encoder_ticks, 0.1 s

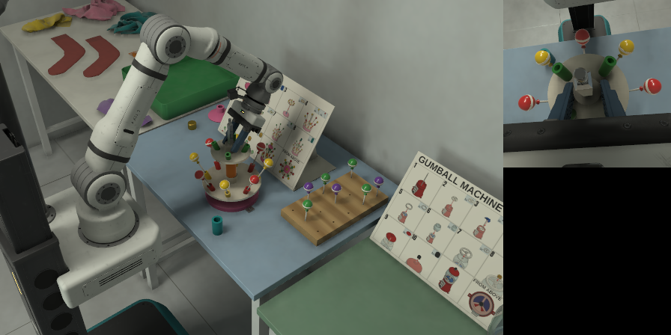R joints 3 29 101 1 85 0, 467 -18 197, -58 4 -81, 6 100 1, 35. Torso joints 469. Base. Camera -301 -1086 1191, 48 60 -64, 78 -62 0
2082,2383,3195,2056,3020,2051,35,469,0,0,2048

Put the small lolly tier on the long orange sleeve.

2083,2394,3201,2054,3001,2050,27,469,0,0,2048
